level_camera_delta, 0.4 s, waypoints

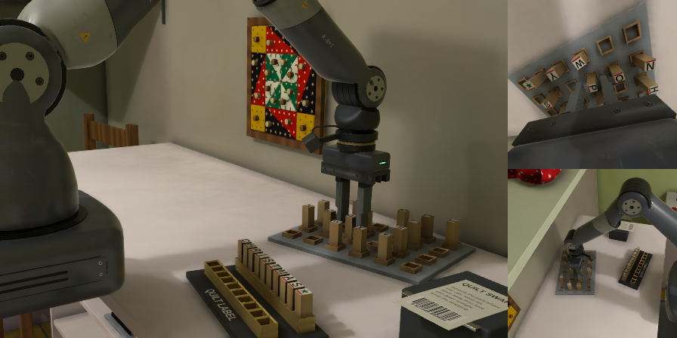R 169 302 990, -1 100 0, -64 0 77, 32. Base. Camera 351, 0 21 98, 100 -1 0

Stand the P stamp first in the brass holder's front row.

R500505500500500500468 B500500500
